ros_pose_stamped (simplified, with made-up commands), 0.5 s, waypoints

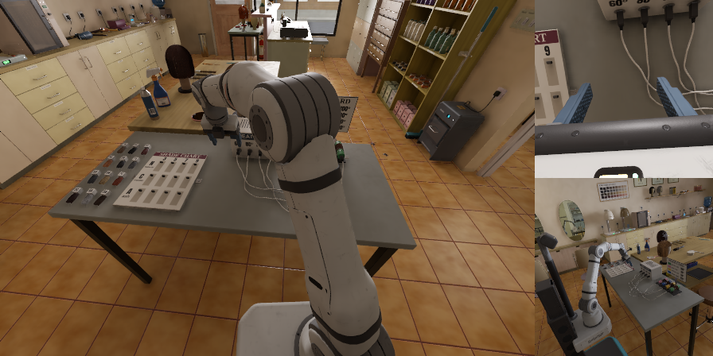R 637 276 187, 33 -5 -94, -14 -99 1, 82. Base. Camera 6 148 609, 72 -2 -69, -3 -100 0
pose: {position: {x: 0.6369, y: 0.2756, z: 0.1873}, orientation: {x: 0.983, y: -0.070, z: 0.168, w: 0.016}}
gripper: {position: 0.0823}
base: {forward: 0.0000, left: 0.0000, turn_left: 0.000}

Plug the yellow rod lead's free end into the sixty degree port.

finished: true
